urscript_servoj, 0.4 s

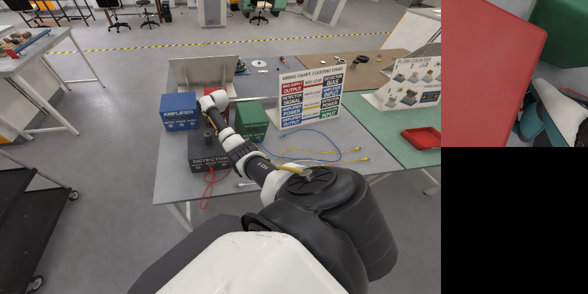R joints 38 19 59 15 -91 128, 580 -400 905, 54 39 -74, -51 -55 -66, 1, tips 16 34 106, 19 56 108, 6 45 63, -10 43 56, -22 42 51. Torso joints 441. Base. Head -38 52. Camera 52 -51 1536, 48 -38 -79, -62 -79 0
servoj([0.6671, 0.3232, 1.0296, 0.2598, -1.5875, 2.2377])
rq_move(252)
set_thumb([0.016, 0.034, 0.106])
set_index([0.019, 0.056, 0.108])
set_middle([0.006, 0.045, 0.063])
set_ring([-0.010, 0.043, 0.056])
set_little([-0.022, 0.042, 0.051])
set_torso([0.441])
set_base([0.000, 0.000, 0.0000])
set_head([-0.6648, 0.9075])

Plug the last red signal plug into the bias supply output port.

servoj([0.7054, 0.3219, 0.9645, 0.2511, -1.5621, 2.2203])
rq_move(255)
set_thumb([0.020, 0.052, 0.096])
set_index([0.022, 0.039, 0.097])
set_middle([0.006, 0.045, 0.062])
set_ring([-0.011, 0.044, 0.055])
set_little([-0.021, 0.041, 0.052])
set_base([0.000, 0.000, 0.0001])
